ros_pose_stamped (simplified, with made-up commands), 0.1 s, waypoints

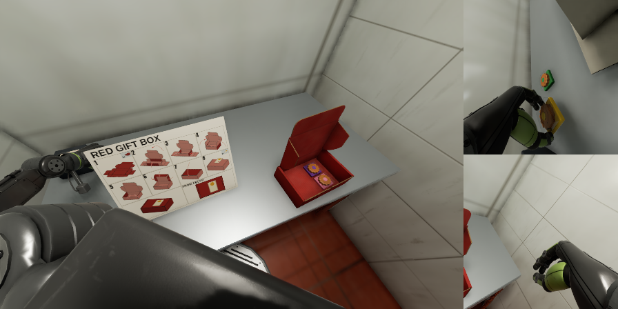R 446 -402 1150, 41 -11 -91, 87 -24 42, 3, tips 15 38 125, 24 56 126, 6 55 126, -10 40 66, -21 39 59. L 254 659 865, 17 51 -84, -95 31 0, 53, tips 15 -11 125, 24 -79 125, 6 -79 125, -10 -41 57, -22 -40 52. Base. Head 21 53. Camera 90 28 1407, 57 21 -80, 35 -94 0
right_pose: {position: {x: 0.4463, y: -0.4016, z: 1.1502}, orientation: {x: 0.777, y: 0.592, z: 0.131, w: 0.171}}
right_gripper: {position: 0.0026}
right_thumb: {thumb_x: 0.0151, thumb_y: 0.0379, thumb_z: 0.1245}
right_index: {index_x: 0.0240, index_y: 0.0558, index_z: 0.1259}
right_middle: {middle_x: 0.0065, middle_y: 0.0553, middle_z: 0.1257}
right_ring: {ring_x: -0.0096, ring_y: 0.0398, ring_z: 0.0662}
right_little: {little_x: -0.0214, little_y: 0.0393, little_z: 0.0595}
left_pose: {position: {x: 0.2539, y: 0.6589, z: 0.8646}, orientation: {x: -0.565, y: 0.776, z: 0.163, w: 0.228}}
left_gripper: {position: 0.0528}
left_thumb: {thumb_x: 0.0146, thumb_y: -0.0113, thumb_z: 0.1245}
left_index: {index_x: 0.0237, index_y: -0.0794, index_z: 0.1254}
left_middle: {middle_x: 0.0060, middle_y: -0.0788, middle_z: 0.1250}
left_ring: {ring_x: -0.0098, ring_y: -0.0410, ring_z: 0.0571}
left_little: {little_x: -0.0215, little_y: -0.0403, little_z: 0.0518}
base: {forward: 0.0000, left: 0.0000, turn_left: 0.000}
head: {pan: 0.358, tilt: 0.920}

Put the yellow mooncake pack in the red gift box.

right_pose: {position: {x: 0.4459, y: -0.4022, z: 1.1501}, orientation: {x: 0.777, y: 0.592, z: 0.131, w: 0.170}}
right_gripper: {position: 0.0033}
right_thumb: {thumb_x: 0.0147, thumb_y: 0.0375, thumb_z: 0.1244}
right_index: {index_x: 0.0241, index_y: 0.0553, index_z: 0.1250}
right_middle: {middle_x: 0.0065, middle_y: 0.0554, middle_z: 0.1258}
right_ring: {ring_x: -0.0103, ring_y: 0.0398, ring_z: 0.0653}
right_little: {little_x: -0.0211, little_y: 0.0393, little_z: 0.0579}
left_pose: {position: {x: 0.2496, y: 0.6567, z: 0.9155}, orientation: {x: -0.568, y: 0.774, z: 0.165, w: 0.227}}
left_gripper: {position: 0.0389}
left_thumb: {thumb_x: 0.0159, thumb_y: -0.0324, thumb_z: 0.1215}
left_index: {index_x: 0.0228, index_y: -0.0684, index_z: 0.1236}
left_middle: {middle_x: 0.0055, middle_y: -0.0697, middle_z: 0.1230}
left_ring: {ring_x: -0.0098, ring_y: -0.0420, ring_z: 0.0561}
left_little: {little_x: -0.0212, little_y: -0.0404, little_z: 0.0515}
base: {forward: 0.0002, left: -0.0001, turn_left: 0.000}
head: {pan: 0.345, tilt: 0.920}
